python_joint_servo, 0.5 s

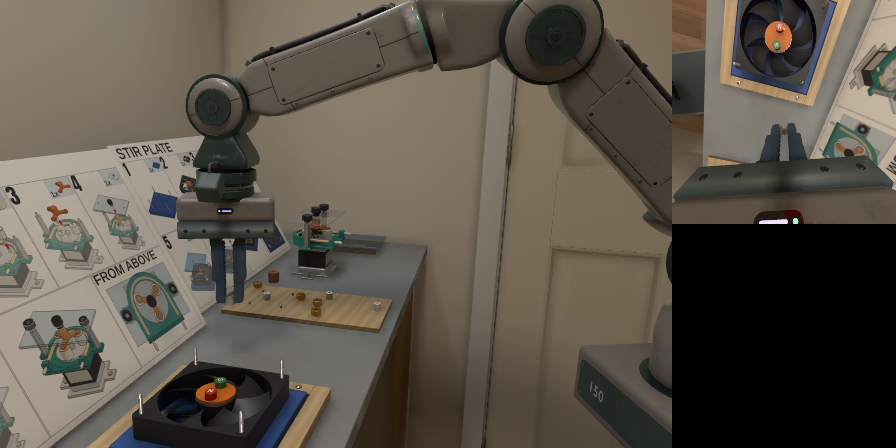R joints -5 42 -19 70 13 70 77, 672 -62 109, 0 0 -100, 100 -2 0, 10. Torso joints 405. Base. Camera 609 585 341, -10 -97 -22, -100 10 2
arm.servo_j([-0.087, 0.726, -0.327, 1.226, 0.223, 1.227, 1.349])
arm.gripper.move(0.010)
torso.move(0.405)
base.move(0.000, 0.000, 0.000)

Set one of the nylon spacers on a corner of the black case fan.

arm.servo_j([-0.187, 0.907, -0.262, 0.859, 0.210, 1.401, 1.379])
arm.gripper.move(0.000)
